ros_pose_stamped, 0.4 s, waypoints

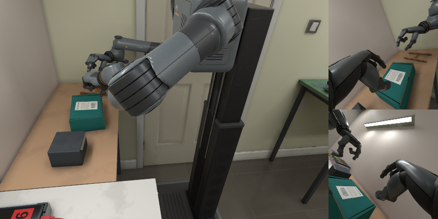R 488 -292 187, 49 59 -64, 47 44 77, 26, tips 17 17 124, 26 75 125, 6 44 75, -13 40 67. L 448 -80 195, 12 -40 -91, -76 55 -35, 25, tips 17 -18 123, 26 -75 125, 6 -44 75, -13 -40 67. Base. Camera 328 766 626, -18 -83 -53, -98 17 6
right_pose: {position: {x: 0.4879, y: -0.2920, z: 0.1867}, orientation: {x: 0.340, y: 0.839, z: 0.406, w: 0.127}}
right_gripper: {position: 0.0256}
right_thumb: {thumb_x: 0.0170, thumb_y: 0.0173, thumb_z: 0.1235}
right_index: {index_x: 0.0261, index_y: 0.0750, index_z: 0.1252}
right_middle: {middle_x: 0.0056, middle_y: 0.0438, middle_z: 0.0748}
right_ring: {ring_x: -0.0131, ring_y: 0.0400, ring_z: 0.0671}
left_pose: {position: {x: 0.4477, y: -0.0801, z: 0.1951}, orientation: {x: 0.423, y: -0.880, z: 0.213, w: 0.032}}
left_gripper: {position: 0.0254}
left_thumb: {thumb_x: 0.0167, thumb_y: -0.0175, thumb_z: 0.1234}
left_index: {index_x: 0.0261, index_y: -0.0752, index_z: 0.1246}
left_middle: {middle_x: 0.0056, middle_y: -0.0436, middle_z: 0.0751}
left_ring: {ring_x: -0.0131, ring_y: -0.0404, ring_z: 0.0668}
base: {forward: 0.0000, left: 0.0000, turn_left: 0.000}

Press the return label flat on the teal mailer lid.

right_pose: {position: {x: 0.4868, y: -0.2929, z: 0.1882}, orientation: {x: 0.340, y: 0.838, z: 0.406, w: 0.127}}
right_gripper: {position: 0.0254}
right_thumb: {thumb_x: 0.0169, thumb_y: 0.0175, thumb_z: 0.1235}
right_index: {index_x: 0.0260, index_y: 0.0750, index_z: 0.1252}
right_middle: {middle_x: 0.0056, middle_y: 0.0438, middle_z: 0.0749}
right_ring: {ring_x: -0.0131, ring_y: 0.0400, ring_z: 0.0672}
left_pose: {position: {x: 0.4426, y: -0.0691, z: 0.1999}, orientation: {x: 0.423, y: -0.881, z: 0.211, w: 0.034}}
left_gripper: {position: 0.0252}
left_thumb: {thumb_x: 0.0166, thumb_y: -0.0177, thumb_z: 0.1234}
left_index: {index_x: 0.0260, index_y: -0.0753, index_z: 0.1246}
left_middle: {middle_x: 0.0056, middle_y: -0.0441, middle_z: 0.0750}
left_ring: {ring_x: -0.0131, ring_y: -0.0404, ring_z: 0.0673}
